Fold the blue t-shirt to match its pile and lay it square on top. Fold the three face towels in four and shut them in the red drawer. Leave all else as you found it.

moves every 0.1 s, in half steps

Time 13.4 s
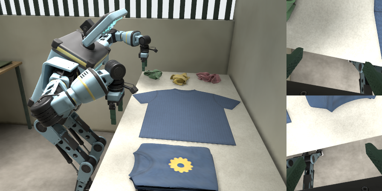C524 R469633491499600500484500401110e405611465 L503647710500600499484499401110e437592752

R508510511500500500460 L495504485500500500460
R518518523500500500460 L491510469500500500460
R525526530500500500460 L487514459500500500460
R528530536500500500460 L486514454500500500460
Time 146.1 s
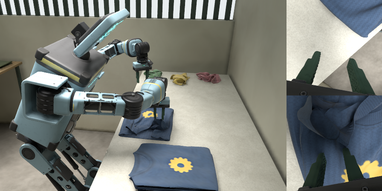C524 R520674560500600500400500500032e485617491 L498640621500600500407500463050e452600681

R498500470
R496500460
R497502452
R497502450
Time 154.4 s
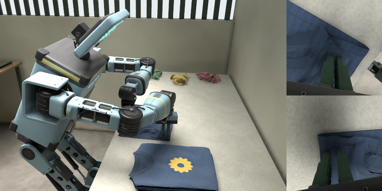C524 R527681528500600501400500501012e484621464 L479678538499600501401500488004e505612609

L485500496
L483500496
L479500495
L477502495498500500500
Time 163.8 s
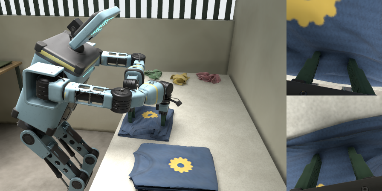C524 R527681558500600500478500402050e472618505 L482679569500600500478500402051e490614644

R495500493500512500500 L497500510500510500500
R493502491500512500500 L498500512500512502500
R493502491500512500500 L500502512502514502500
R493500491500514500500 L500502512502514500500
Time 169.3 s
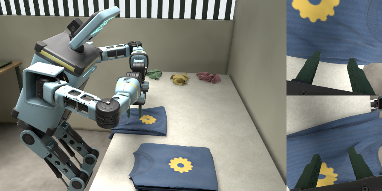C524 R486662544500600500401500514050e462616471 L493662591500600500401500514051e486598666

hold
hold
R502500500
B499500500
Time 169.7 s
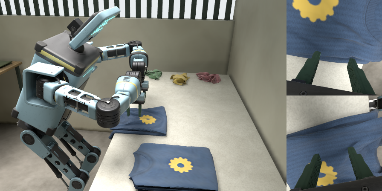C524 R486661544500600500401500514050e462616471 L493661591500600500401500514051e486598666

B492501500
B478502500
B462504500
B450505499
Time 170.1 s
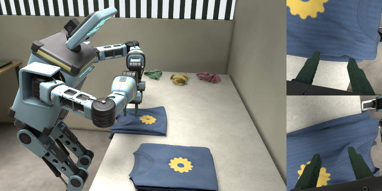C524 R478661546499600500401499514050e454616474 L485661592499600500401499514051e477598668

B444506499
B445506499
B451506500
B461504500
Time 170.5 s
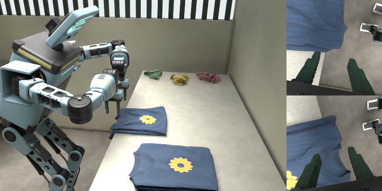C524 R457661552500600500401500514050e431616479 L463661598500600500401500514051e455598674

B475503500
hold
hold
B500500500
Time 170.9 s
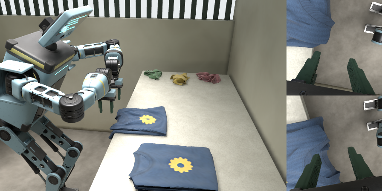C524 R448661554500600500401500514050e425616481 L455661600500600500401500514051e448598676

B493500500
B481500500
B466500500
B454500500
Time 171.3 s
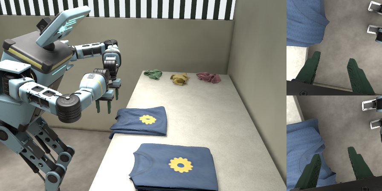C524 R442661555500600500401500514050e417616482 L448661601499600500401499514051e441598677

B449500500
B453500500
B465501500
B482501500
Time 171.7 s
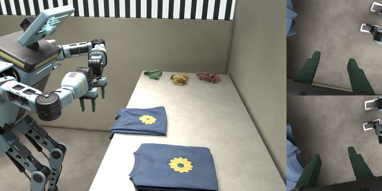C524 R422660558500600500401500514050e398616485 L429660604500600500401500514051e421598680

hold
hold
hold
hold
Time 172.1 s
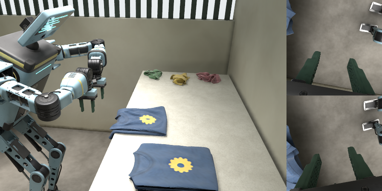C524 R421661558500600500401500514050e397616485 L428661604500600500401500514051e421598680

hold
hold
hold
R499500496500500498534 L502502502499500494534
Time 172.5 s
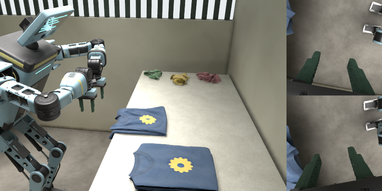C524 R421661558500600500401500514050e397616485 L427661604500600500401500514051e421598680

R499500490 L503504504498500488500
R500500488499500496500 L505506503498500484500
R500500488499500496500 L506506501497500482500
R498500486499500496500 L507508503495500480500
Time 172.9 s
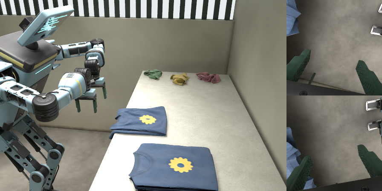C524 R421661556502600500401502514084e396616483 L428662605509600499401509514085e420598681

R500500486499500494500 L507508503495500480500
R500500484499500494500 L507510505497500478500
R499500482499500494500 L507512505496500474500
R499502480499500492500 L509514505496500472500
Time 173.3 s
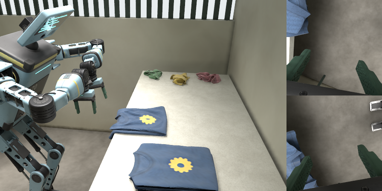C524 R420661552507600499401507514084e394616479 L430664606527596496405528513085e419599683

R499502480499500492500 L508514503496502470500
R501502478499500492500 L510514503495502466500e500512502
R501502476499500492500 L511514505493500465500e500514500
R500502474499500490500 L508516503493500465500
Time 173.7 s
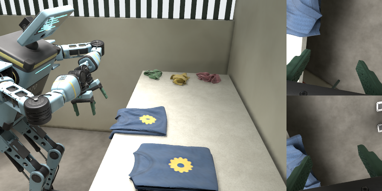C524 R421661547513599498402513514084e390615475 L432668607550586493415550513085e419602684

R498502474499500490500 L508518503493500463500
R501500476499500490500 L512518500493500463500
R503502475499500492500 L512520500495500462500
R503504475499500492500 L512520500495500462500
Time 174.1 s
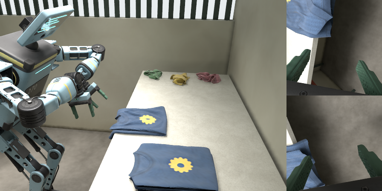C524 R421661542520598497403520514084e386615470 L435672608572569490432572510085e420611682

R503504475499500492500 L512520500493500465500e503538481
R501504480499500492500 L512520500493500467500
R503504479497500492500 L510520501495500468500
R503504481497500492500 L510520501496502470500e493550491
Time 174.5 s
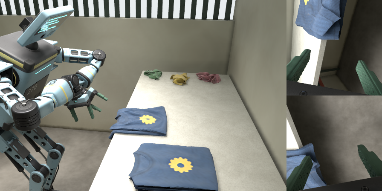C524 R421662537526596496405526514084e382616466 L437677608587548488452588507085e420619678

R504504483499500494500 L510520501496502472500e486556502
R504504485499500494500 L508518501497500476500e482556505
R502504486499500494500 L508516499495500479500e480550505
R502504488499500494500 L508514499495500480500e482542505
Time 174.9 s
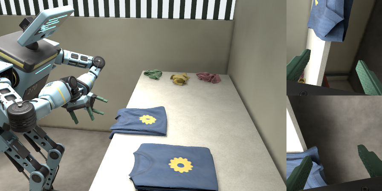C524 R422663534531595495406531514084e379616463 L440681608594531486469595504085e417631678

R503502490 L506514501497500482500e486536502
R503502490499500496500 L506512499498500484500e488532500
R503502490 L506510499498500486500e488526500
R501502494500500498500 L502506500499500490500
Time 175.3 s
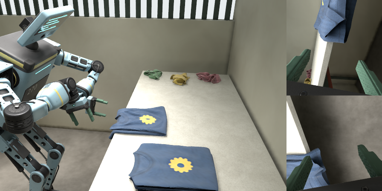C524 R422664532534594495407534513084e377616461 L441683608597520486480598503085e414638679

hold
hold
hold
hold
R499502504502500502500
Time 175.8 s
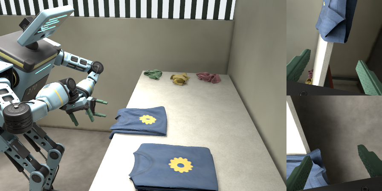C524 R422664531534594495407534513084e377616461 L441684608597517486483599503085e413639678

R496506513507498503500
R491512520511498505500e498504498
R486516526515498506500e498502498
R483520535518496510500e497504496
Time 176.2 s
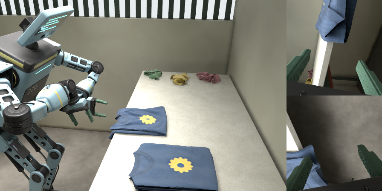C524 R420667536530595504405529515084e377617461 L441684608597517486483598503085e413639678

R480522543522496511500e498510500
R475522550528498512500e496512501
R470522557533498516500e494514499
R466520561535498517500e494516499
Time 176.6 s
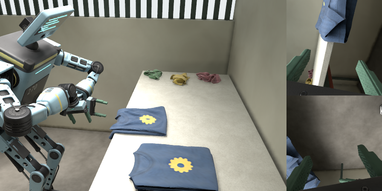C524 R414671547520595525403515518084e376619461 L441684608597517486483599503085e413639678

R463516568539500519500e494516499
R462510572543504520500e492518499
R462502572546506524500e492520501
R462494574548508525500e492520499
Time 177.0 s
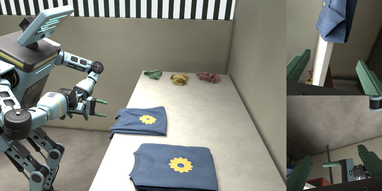C524 R406673563506584553403493523084e375623461 L441684608597517486483598503085e413639678

R466488574550512525500e490522499
R472478571552516527500e488522498
R479472564553520529500e488522498
R486468557551524531500e485524496
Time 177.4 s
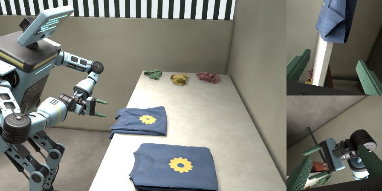C524 R400668578500559581411463527084e373628461 L441684608597517486483598503085e413639678

R497464549551528531500e486524500
R510462541551532531500e486524500
R520464529549534531500e486524500
R531468518547536532500e486524500
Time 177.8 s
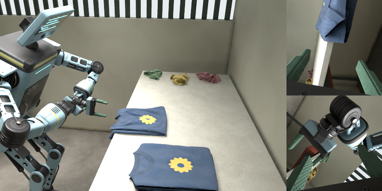C524 R403660586511527596430434527084e370633461 L441684608597517486483599503085e413639678

R539476505543540530500e484522500
R546484494539544531500e484522500
R550492483537544531500e484522500
R551504475533544530500e484522500
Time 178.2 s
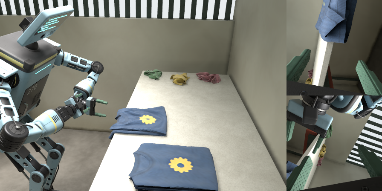C524 R412658584535508593454415524084e367637461 L441684608597517486483599503085e413639678

R550512465528546528500e486520500
R548522457524546527500e486518500
R544530451522544525500e486516502
R539534448518544524500e486516502
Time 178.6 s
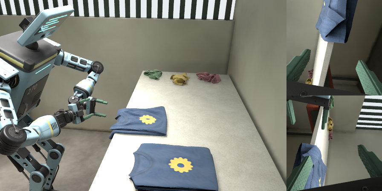C524 R423663574566502575484403517084e364641461 L441684608597517486483599503085e413639678

R533540447516542524500e488516502
R525542448511538523500e490514501
R519540449509534519500e490512501
R513540452507532517500e490510501
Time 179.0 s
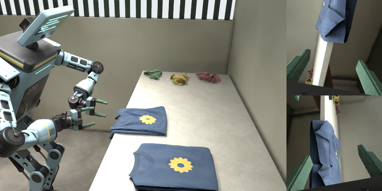C524 R428671564582508557501401512084e361644462 L441684608597517486483598503085e413639678

R508536456504528516500e492508501
R505532463504524512500e494508501
R501528467501520510500e494508501
R500522474501516508500e496504501
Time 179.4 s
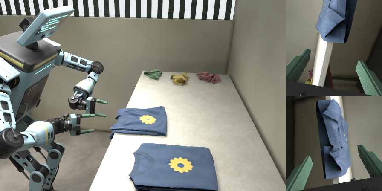C524 R429679555590516540514401507084e360646462 L441684608597517486483599503085e413639678

R501514482501512506500
R501508490
hold
hold
hold
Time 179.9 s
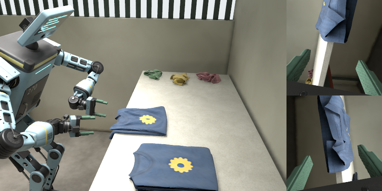C524 R429680553591517537516401507084e359646462 L441684608597517486483599503085e413639678

R506504499500506500500 L503502493
R512508496500514498500 L507502489e493512497
R515510494500518498500 L508502483500500498500e492518497
R519510493502522498500 L509504480499500496500e493520493
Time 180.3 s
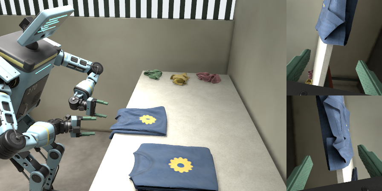C524 R431681552594517531516401506084e360649465 L442684606598517486483599502085e413641678

R521514493501528496500 L513506476499500496500e490524489
R525516490501530496500 L514506474499500496500e488528490
R525516490501532496500 L512506474499500496500
R525516490499532496500 L512506472499500496500
